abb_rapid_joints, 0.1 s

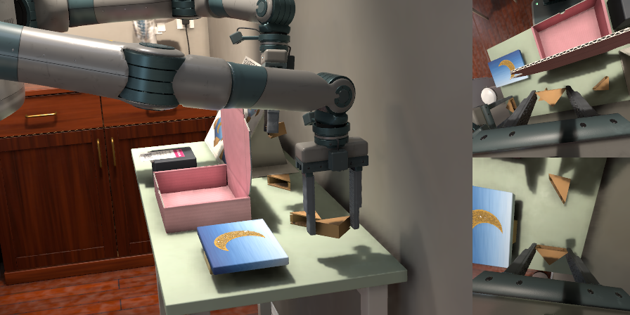R joints 80 13 -94 43 -93 78 -74, 792 -160 64, 0 0 -100, 97 26 0, 76. L joints 91 25 -94 80 102 -79 59, 678 80 203, -8 -22 -97, -9 97 -21, 76. Torso joints 739. Base. Camera 695 -1416 580, -6 96 -28, 100 5 -5
T_ROB_R: MoveAbsJ [79.7,12.8,-93.9,43.5,-92.8,78.3,-73.8], vmax, fine, tool0;
T_ROB_R: g_MoveTo 76.5;
T_ROB_L: MoveAbsJ [90.7,25.2,-93.5,80.2,101.8,-79.1,58.5], vmax, fine, tool0;
T_ROB_L: g_MoveTo 76.5;
Set_torso [738.7];
Set_base [0.0,0.0,0.0];

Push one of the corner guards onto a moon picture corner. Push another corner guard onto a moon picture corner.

T_ROB_R: MoveAbsJ [80.0,15.1,-93.7,46.9,-92.6,78.4,-75.3], vmax, fine, tool0;
T_ROB_R: g_MoveTo 66.9;
T_ROB_L: MoveAbsJ [93.3,23.0,-92.2,81.0,101.8,-80.7,40.3], vmax, fine, tool0;
T_ROB_L: g_MoveTo 66.6;
Set_torso [736.3];
Set_base [0.1,0.1,0.0];
